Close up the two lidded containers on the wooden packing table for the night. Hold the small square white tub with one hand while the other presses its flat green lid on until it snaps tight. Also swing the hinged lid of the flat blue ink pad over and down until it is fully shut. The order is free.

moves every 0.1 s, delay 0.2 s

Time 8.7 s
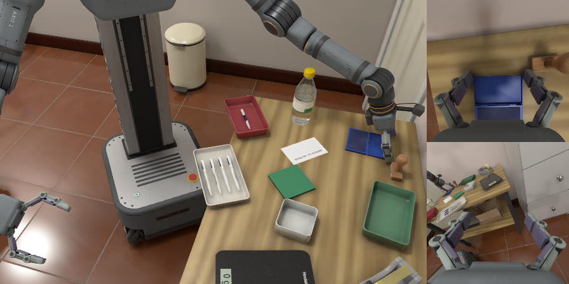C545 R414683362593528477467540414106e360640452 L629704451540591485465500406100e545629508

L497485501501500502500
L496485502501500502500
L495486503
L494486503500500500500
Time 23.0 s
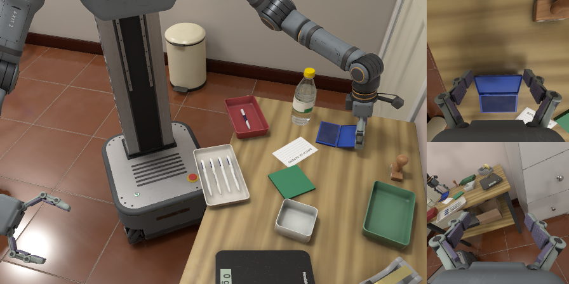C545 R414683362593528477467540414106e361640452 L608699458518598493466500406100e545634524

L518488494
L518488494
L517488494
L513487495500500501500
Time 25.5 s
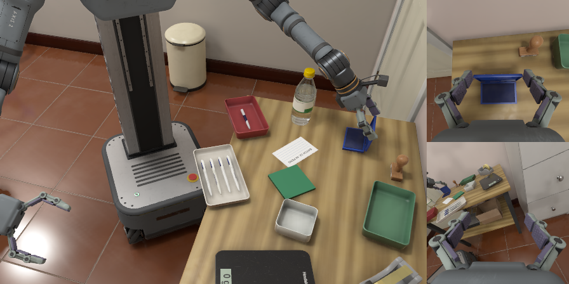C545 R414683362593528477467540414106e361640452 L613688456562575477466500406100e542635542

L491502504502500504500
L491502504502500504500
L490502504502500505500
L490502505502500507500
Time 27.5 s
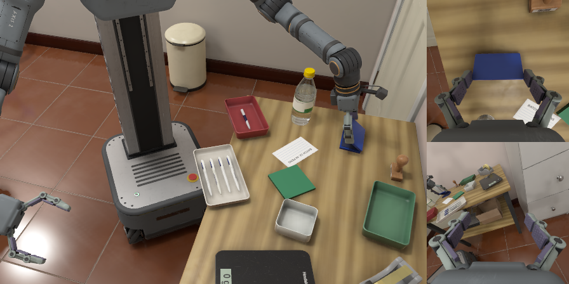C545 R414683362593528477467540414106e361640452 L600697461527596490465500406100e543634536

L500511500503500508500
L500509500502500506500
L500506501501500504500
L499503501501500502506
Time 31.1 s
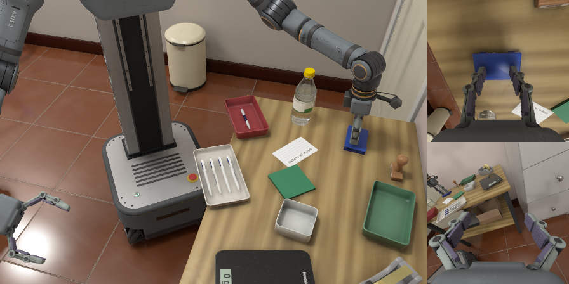C545 R414683362593528477467540414106e361640452 L603698460510599496465500406051e545633523

hold
hold
hold
hold
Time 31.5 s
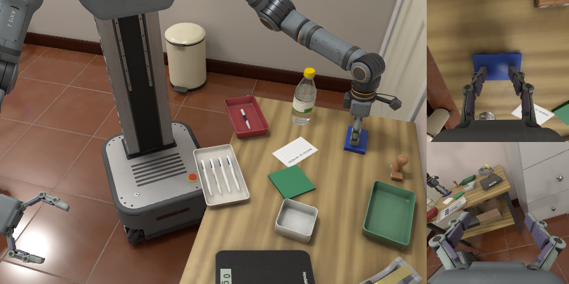C545 R413683362593528477467540414106e361640451 L604699459511599497465501406051e545633521

L499504503
L499495503
L498483501499499501500
L495473498499498502540
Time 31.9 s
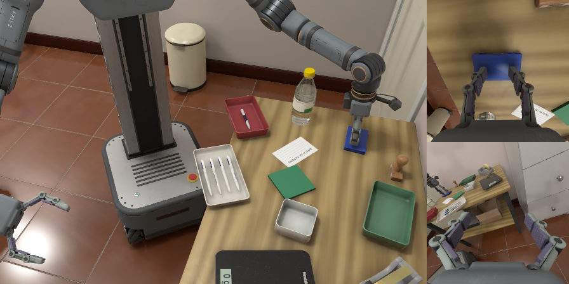C545 R413683362593528477467540414106e361640451 L604699460510599497465501406050e545633522

L484474490498493505540
L472485481497488509540
L465495474496484512540
R500500500 L463500471495483513537
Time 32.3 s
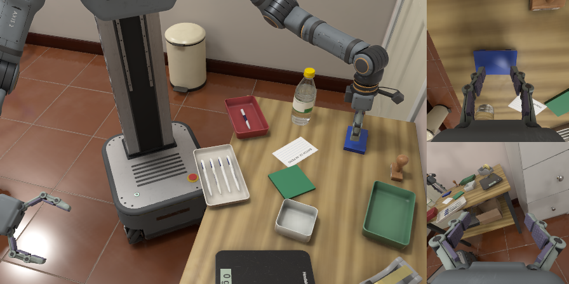C545 R414682362593528477467540414106e360640452 L601692458508600496468498405057e546632524

L463501472496483514500
L462501472497484514500
L462500471498484515500
L461500470498484515500
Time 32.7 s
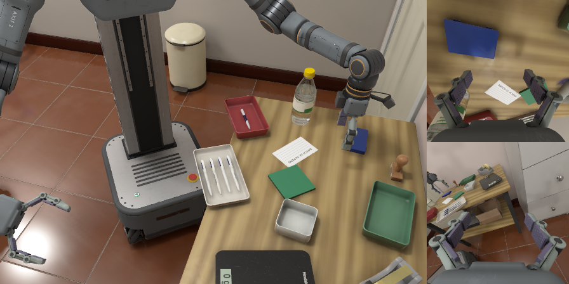C545 R414683362593528477467540414106e361640452 L587692447492599490493489401106e543635517

L461500470499484515500
L461501470499485515500
L460501470500485516500
L460500470501486516500
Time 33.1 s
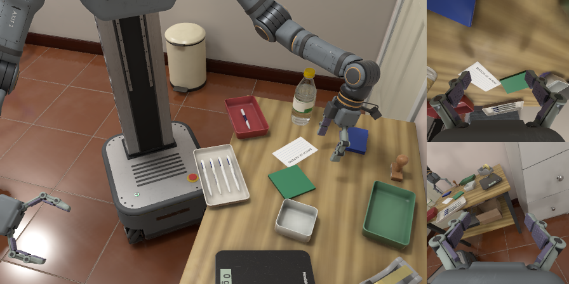C545 R414683362593528477467540414106e361640452 L575692437478596485512488401106e540636511

L460500470502486516500
L462500472502488515500
L470500478501490512500
L479499485501493508500
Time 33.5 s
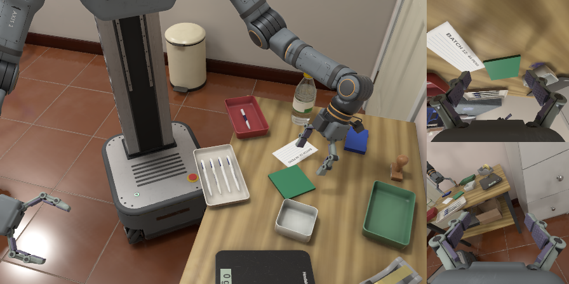C545 R414683362593528477467540414106e361640452 L560693426462591481532494406106e535637503

L489499493500496504500
L495499497
hold
hold
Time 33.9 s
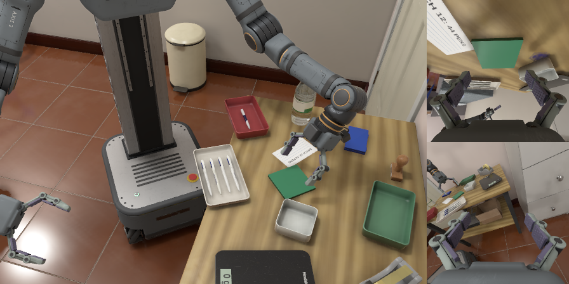C545 R414683362593528477467540414106e361640452 L551693419454586478542500409106e532637498

hold
hold
hold
L501499502
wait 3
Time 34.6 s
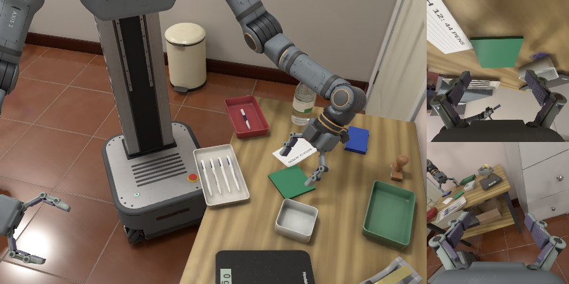C545 R414683362593528477467540414106e361640452 L552693419454586478542499409106e532637498

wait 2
L499505500
L498511500
L496519499
L496522499501500500500
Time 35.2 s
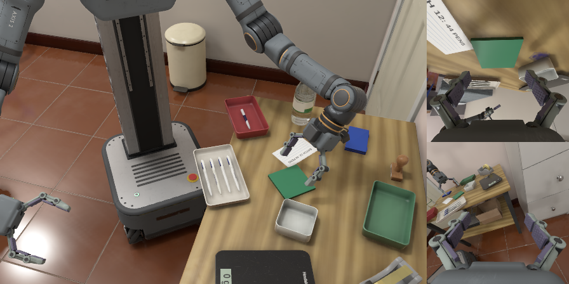C545 R414683362593528477467540414106e361640452 L552694419453586478542500409106e532637498

L497520500
L499515501
L500508501500500500500
hold
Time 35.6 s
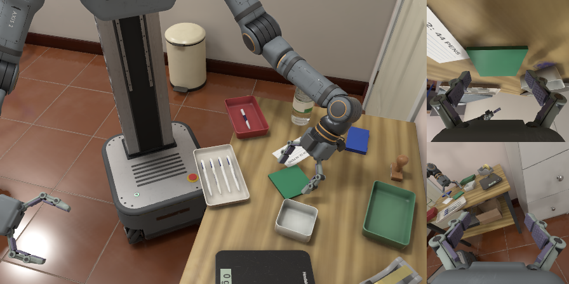C545 R414683362593528477467540414106e361640452 L551701418453586479542501409106e531636495

hold
hold
L500499501500500500482
hold
hold
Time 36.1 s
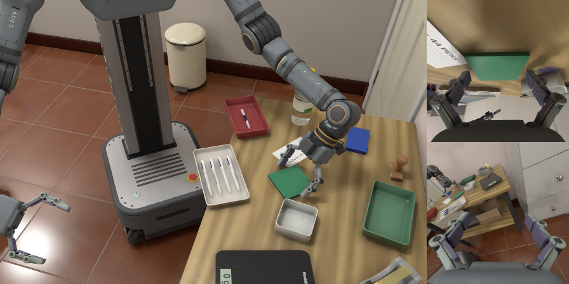C545 R414683362593528477467540414106e361640452 L551703418453586479542501409106e531635494

hold
hold
hold
L499498501
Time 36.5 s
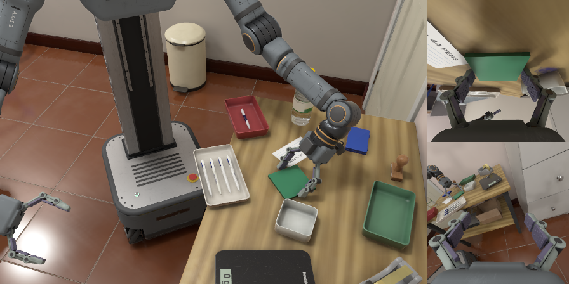C545 R414683362593528477467540414106e361640452 L551703418453586479542501409093e531635494

L499492501
L500484500
L500474497499497500500
L499469492500494500500
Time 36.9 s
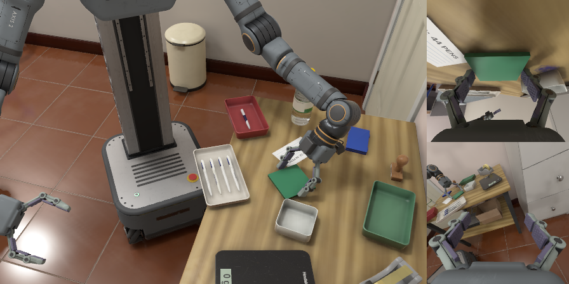C545 R414683362593528477467540414106e361640452 L550702418453586479542501409093e530636494

L498472484500489500500
L498480476500485500500
L498488471500482501500
L498492470500480500500
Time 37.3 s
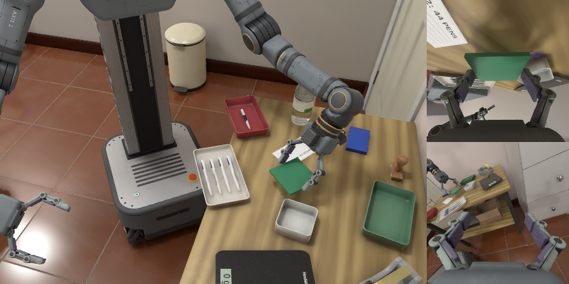C545 R414683362593528477467540414106e361640452 L550692412456586473553500415093e530636496

L498493471499480500500
L498493471499480499500
L499494471499480500500
L498494470500480500500
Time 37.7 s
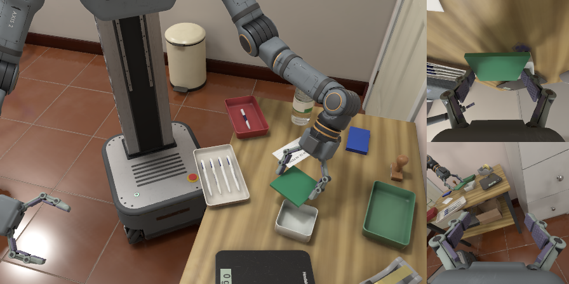C545 R414683362593528477467540414106e361640452 L550689403463586464570501429093e528636493

L499494471500480500500
L498493472500481499500
L499495477499484499500
L499495482499488499500
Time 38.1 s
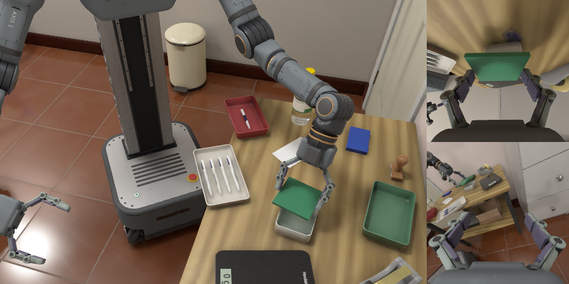C545 R414683362593528477467540414106e361640452 L550688392473586457586501449093e525635488

L499497490499493500500
hold
hold
hold
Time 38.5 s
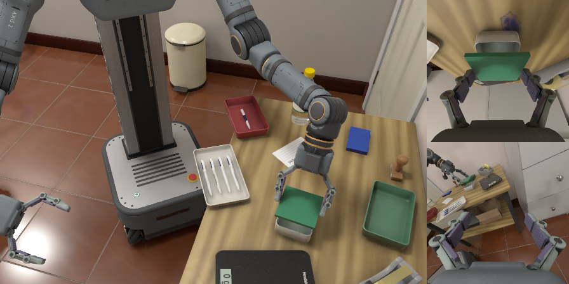C545 R414683362593528477467540414106e361640452 L549687385480586453592500461093e522634484

L499505503498500499500
L499511504496500498500
L498516505495500498500
L498516503495500498500
L499514501
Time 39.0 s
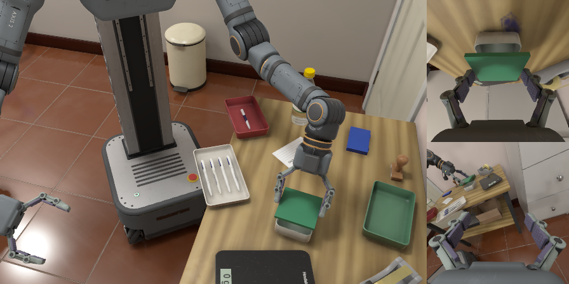C545 R414683362593528477467540414106e361640452 L549689386481585451592499461093e522635486

L500509499498500499500
L502504497
L502501497
L502500497501500501500
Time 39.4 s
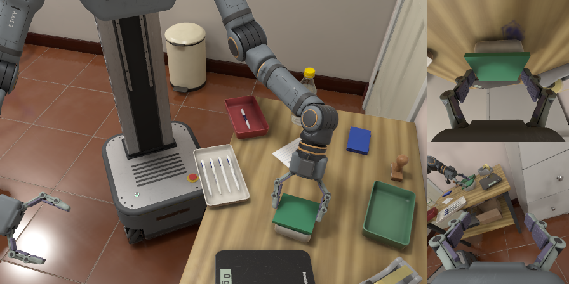C545 R414683362593528477467540414106e361640452 L548694386482583447592495461093e521637487

L501501498503500501500
L501503499505500501500
L500504500506500501500
hold
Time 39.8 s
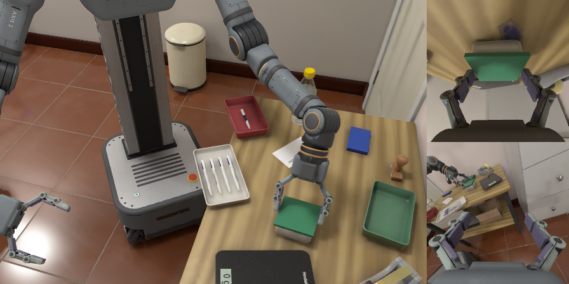C545 R414683362593528477467540414106e361640452 L549695384481583448592496461093e521635485

L500502501502500501510
L500502502501500500507
hold
hold
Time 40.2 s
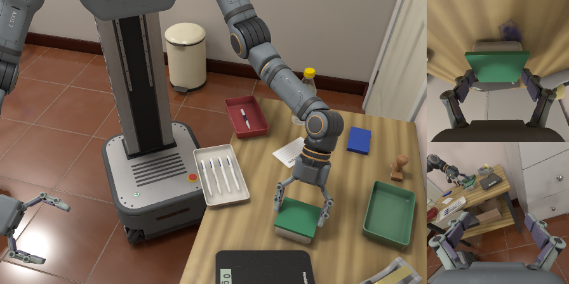C545 R414683362593528477467540414106e361640452 L549695384480586452592500461093e522631481

L500498502499500500500
L502500506498500501500
L504502512496500502500
L508504519492500503500
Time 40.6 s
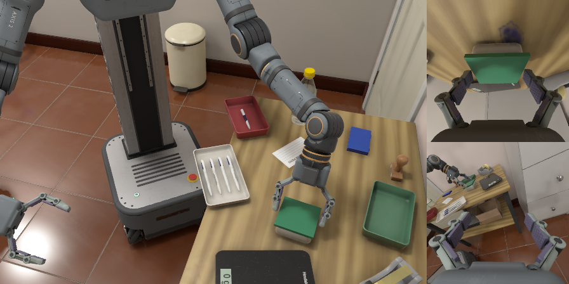C545 R414683362593528477467540414106e361640452 L549696384480586453592500461101e522632482

L511506526490500504500
L512508528489500505500
L511508526490500505500
L508509518493500503500
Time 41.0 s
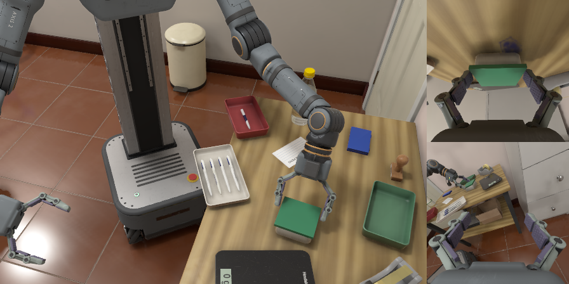C545 R414683362593528477467540414106e361640452 L552698390478581446592500461101e524637490

L504509509496500502500
L501506503
hold
L500499501
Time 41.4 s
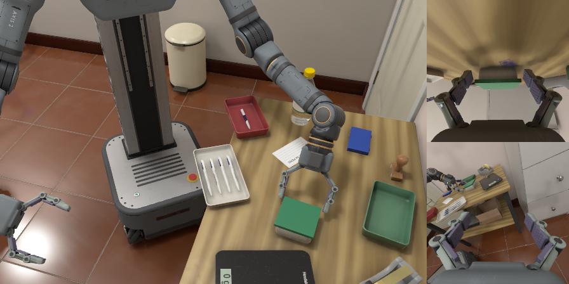C545 R414683362593528477467540414106e361640452 L555702397474574439592500461101e526641498

hold
L499499501500500500473
hold
hold
L500499501
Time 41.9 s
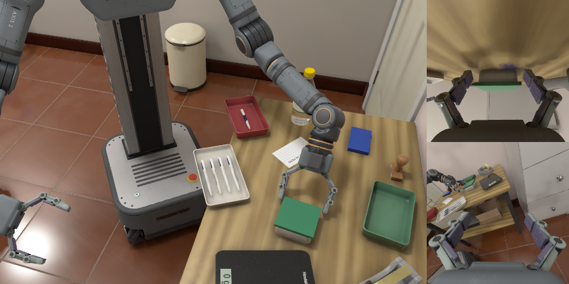C545 R414683362593528477467540414106e361640452 L555702397474574439592500461100e526641498

hold
hold
hold
hold
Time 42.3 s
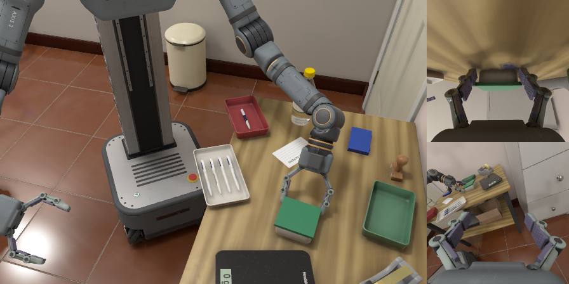C545 R414683362593528477467540414106e361640452 L555702397474574439592500461086e526641498

hold
hold
L500499501500500500514
hold
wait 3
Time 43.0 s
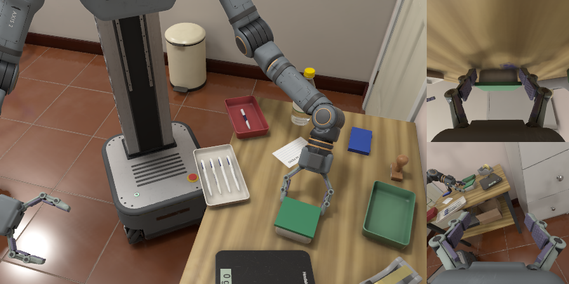C545 R414683362593528477467540414106e361640452 L555702397474574439592500461090e526641498

hold
L499497498501500499500
L497495493503500498500
L494492487505500498500
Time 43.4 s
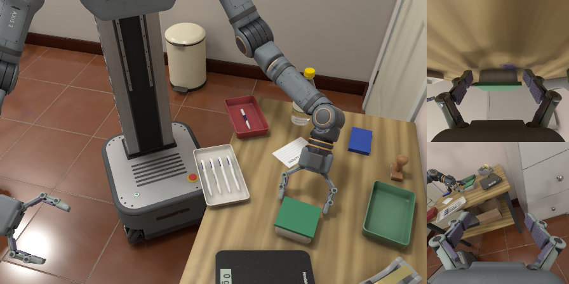C545 R414683362593528477467540414106e361640452 L555702397474575439592500461100e526641498

L491489483507500497500
L490487480508500496500
L490486479509500496500
L491488481508500496500
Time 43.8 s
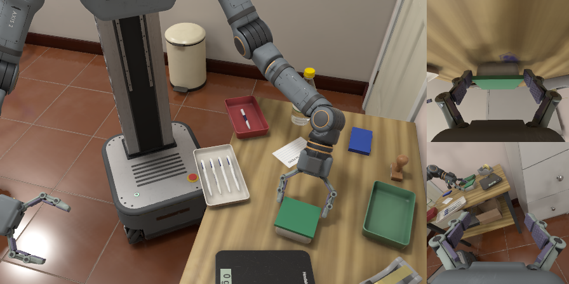C545 R414683362593528477467540414106e361640452 L553699392476579444592500461100e525639493

L493490485507500497500
L495493490
L498495496502500499500
hold
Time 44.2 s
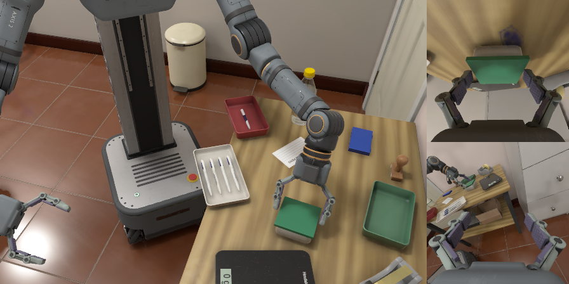C545 R414683362593528477467540414106e361640452 L550696385479585452592500461100e522633483

hold
hold
L500499501500500500487
hold
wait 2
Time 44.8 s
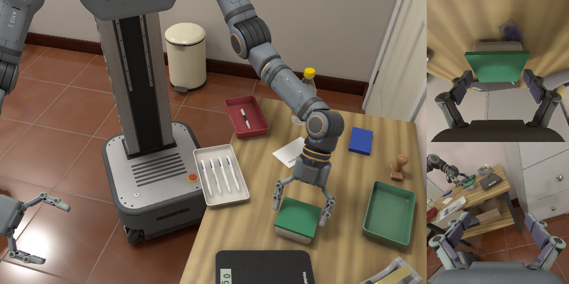C545 R414683362593528477467540414106e360640452 L549695384480586453592500461100e522631481

hold
hold
hold
L499498500
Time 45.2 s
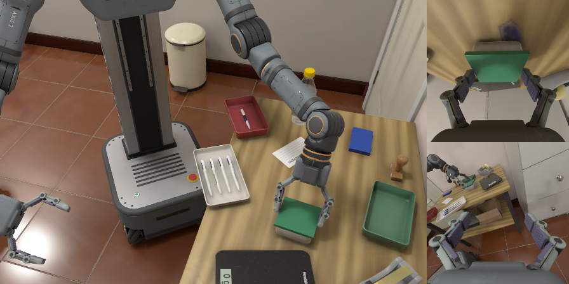C545 R414683362593528477467540414106e361640452 L549695384480586453592500461093e522631481

L499497499
L498497497
L498499497
L499501498502500499500
L500502500505500498500
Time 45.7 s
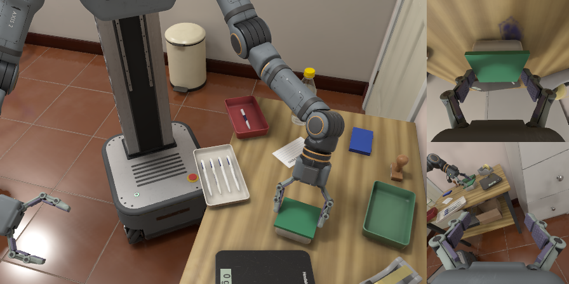C545 R414683362593528477467540414106e361640452 L549695383480586453592500461093e522630480

L500501501
L499501502502500499510
L499500502500500499507
L499500502500500500500
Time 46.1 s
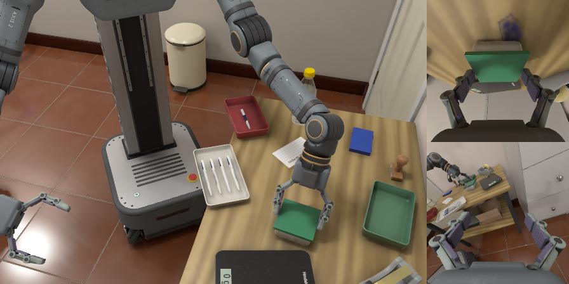C545 R414683362593528477467540414106e361640452 L549696382481588457592500461093e522627477

hold
hold
L500498501
L501498502
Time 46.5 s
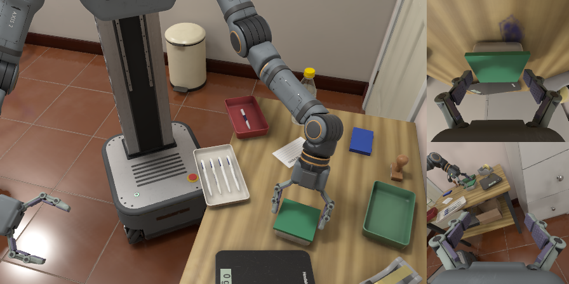C545 R414683362593528477467540414106e361640452 L549696382482588457592500461100e522628477

L502500506497500501500
L505502512494500502500
L508505520491500504500
L511506526488500505500
L511508528486500506500
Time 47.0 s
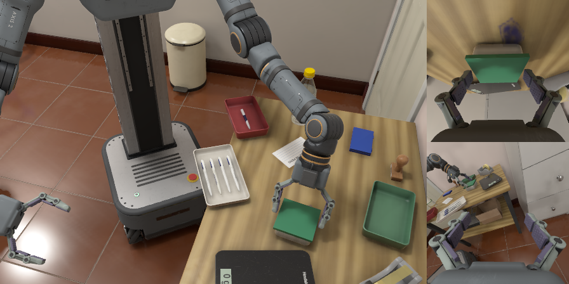C545 R414683362593528477467540414106e361640452 L549696384481587455592500461100e522630480

L510509526487500506500
L508510518491500504500
L504509510495500502500
L501506504
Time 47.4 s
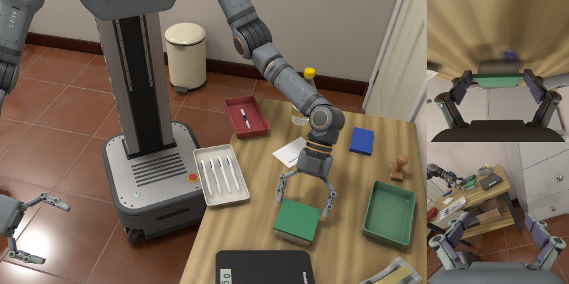C545 R414683362593528477467540414106e361640452 L553699393475578442592500461100e525639494

hold
hold
L500499501
L500499501500500500473
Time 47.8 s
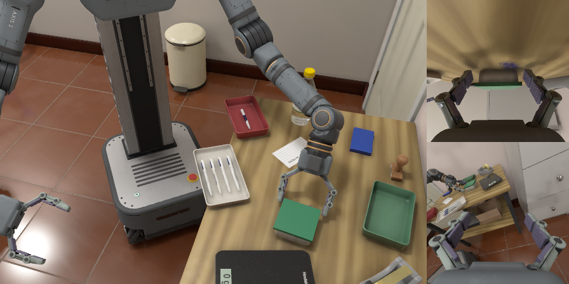C545 R414683362593528477467540414106e361640452 L554702395474575439592500461100e526640497

hold
hold
hold
hold
hold
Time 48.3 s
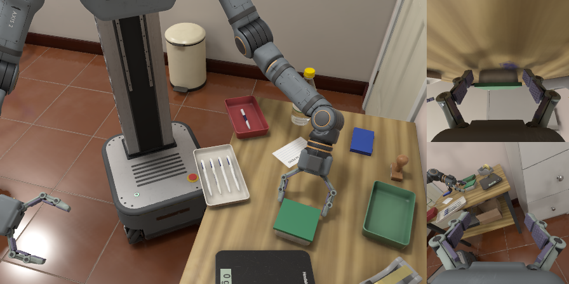C545 R414683362593528477467540414106e361640452 L554702395474575439592500461090e526640497

hold
hold
hold
hold
